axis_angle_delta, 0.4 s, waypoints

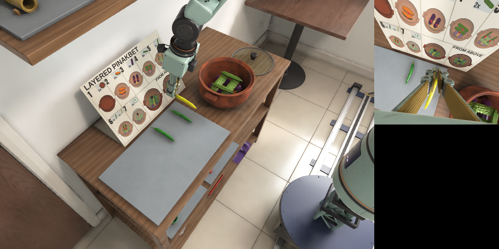R 846 233 922, 22 5 -97, 18 -98 -1, 6. Camera 357 786 1703, 35 -47 -81, -81 -59 -1

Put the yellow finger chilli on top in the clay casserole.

position: -3.8 -14.1 2.2; rotation: -0.30 0.79 0.53 1.5; gripper: 0.0
